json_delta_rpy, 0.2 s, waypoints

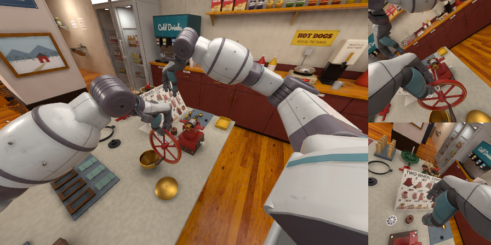R 721 -423 335, 0 0 -100, 98 -18 0, 56, tips 21 20 153, 34 96 155, 9 96 154. L 550 -256 264, 4 -13 -99, -31 94 -13, 6, tips 21 -41 153, 32 -66 154, 9 -68 154. Base. Head -41 37. Camera 196 -57 602, 60 -52 -61, -66 -75 0

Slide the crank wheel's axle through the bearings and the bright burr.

{"right": {"position": {"x": -0.5, "y": -0.4, "z": 0.2}, "thumb": {"thumb_x": 0.1, "thumb_y": 0.0, "thumb_z": 0.0}, "index": {"index_x": 0.0, "index_y": -0.1, "index_z": 0.2}, "middle": {"middle_x": 0.0, "middle_y": 0.2, "middle_z": 0.1}}, "left": {"position": {"x": -4.9, "y": -5.8, "z": 1.9}, "rotation": {"roll": -0.4, "pitch": -0.4, "yaw": 2.0}, "grip": 0.00, "thumb": {"thumb_x": 3.8, "thumb_y": -33.1, "thumb_z": -13.1}, "index": {"index_x": -2.6, "index_y": 16.5, "index_z": -7.9}, "middle": {"middle_x": -1.3, "middle_y": 14.2, "middle_z": -7.6}}, "base": {"forward": 0.1, "left": 0.0, "turn_left": 0.0}}
